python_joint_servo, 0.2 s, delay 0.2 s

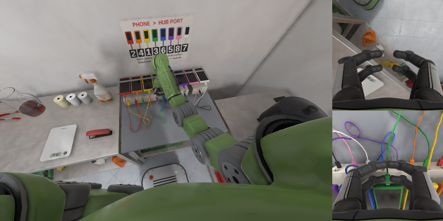R joints -11 32 29 50 122 145 44, 619 -90 124, 0 0 -100, 0 100 0, 0, tips 18 -6 131, 18 5 130, -18 12 129, -18 -12 130. L joints 75 -31 86 56 123 144 3, 175 556 103, 0 0 -100, -71 71 0, 21, tips 18 18 131, 18 -18 130, -18 -19 130, -18 19 131. Torso joints 705. Base. Camera 97 -12 737, 52 -11 -85, -20 -98 0
right.servo_j([-0.195, 0.550, 0.514, 0.879, 2.137, 2.527, 0.763])
right.gripper.move(0.000)
right.move_thumb(0.018, -0.006, 0.131)
right.move_index(0.018, 0.005, 0.130)
right.move_middle(-0.018, 0.012, 0.129)
right.move_ring(-0.018, -0.012, 0.130)
left.servo_j([1.313, -0.544, 1.497, 0.985, 2.149, 2.513, 0.052])
left.gripper.move(0.021)
left.move_thumb(0.018, 0.018, 0.131)
left.move_index(0.018, -0.018, 0.130)
left.move_middle(-0.018, -0.019, 0.130)
left.move_ring(-0.018, 0.019, 0.131)
torso.move(0.705)
base.move(0.000, 0.000, 0.000)

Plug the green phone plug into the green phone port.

right.servo_j([-0.192, 0.584, 0.487, 0.862, 2.153, 2.504, 0.776])
right.move_thumb(0.018, 0.017, 0.109)
right.move_index(0.018, -0.028, 0.097)
right.move_middle(-0.018, -0.022, 0.100)
right.move_ring(-0.018, 0.022, 0.100)
left.servo_j([1.309, -0.542, 1.496, 0.984, 2.148, 2.513, 0.055])
left.gripper.move(0.020)
left.move_thumb(0.018, 0.018, 0.130)
